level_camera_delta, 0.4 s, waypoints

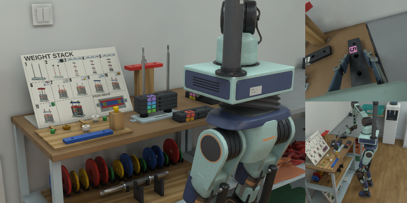R 243 469 1819, -50 61 62, 78 1 63, 55. Base. Camera 502, 0 27 96, 100 0 0

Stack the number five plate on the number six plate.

R493484495500496500490 B500500500
